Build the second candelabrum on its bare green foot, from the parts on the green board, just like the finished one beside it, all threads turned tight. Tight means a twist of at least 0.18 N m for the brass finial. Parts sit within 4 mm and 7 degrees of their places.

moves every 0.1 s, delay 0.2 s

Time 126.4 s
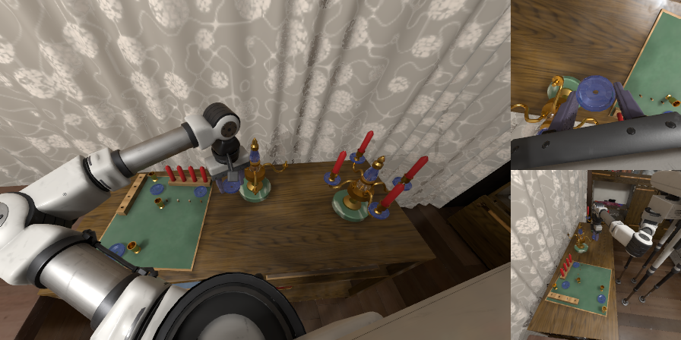C547 R486613339500600503413501450055e415564282

R521515514
R511509507501499499500
hold
hold
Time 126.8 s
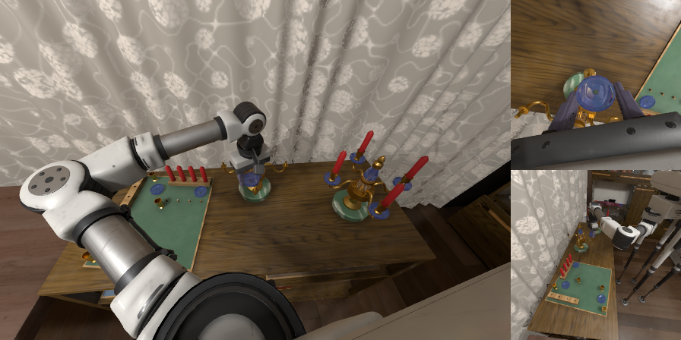C547 R500619348500600503413501450055e424565297

hold
R500500499
R501500498
R502500496
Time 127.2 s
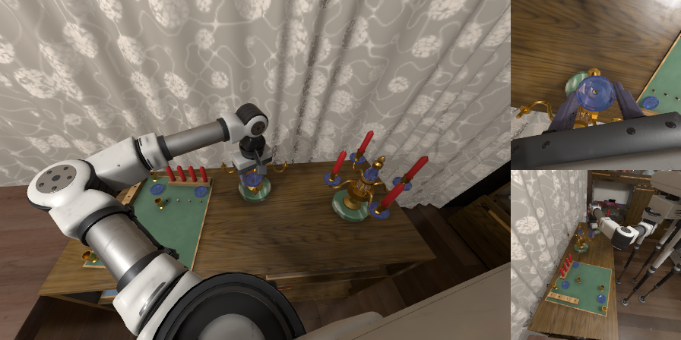C547 R501620349501600504414502449055e424566297

R503501495
R503501495
R503501495
R502501495
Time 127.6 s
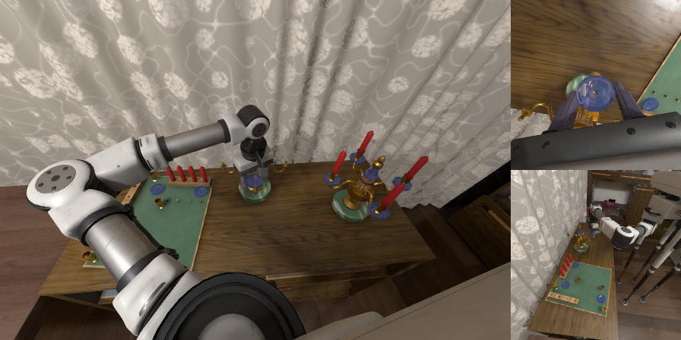C547 R501620347501600504414502449055e424566297

R502501496
R502502497
R501504498
R500505499
